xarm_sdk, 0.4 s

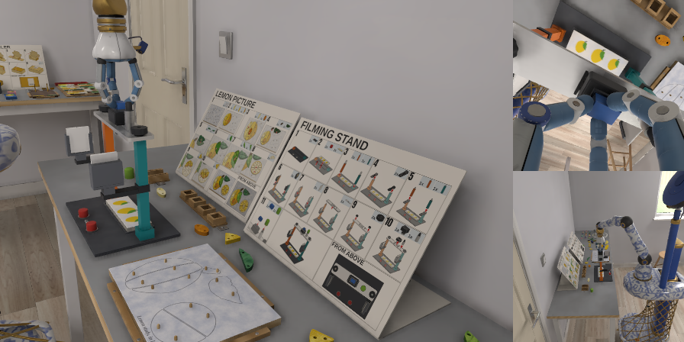R 420 -294 291, 1 -3 -100, 0 -100 3, 16, tips 0 -14 145, 16 9 145, -13 8 145. Base. Camera 167 -1270 476, 51 79 -33, 85 -53 4
arm.set_servo_cartesian([420.1, -293.6, 290.9, 178.3, -0.5, 0.2])
arm.set_gripper_position(98)
arm.move_thumb(0.0, -14.0, 145.1)
arm.move_index(16.2, 9.3, 145.3)
arm.move_middle(-13.5, 8.1, 145.4)
base.move(0.0, 0.0, 0.0)

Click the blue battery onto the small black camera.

arm.set_servo_cartesian([419.8, -294.2, 280.9, 178.5, -0.2, 0.2])
arm.set_gripper_position(9)
arm.move_thumb(0.0, 2.0, 136.1)
arm.move_index(-5.8, -3.7, 131.2)
arm.move_middle(8.5, -5.0, 130.4)
base.move(-0.1, 0.0, 0.0)
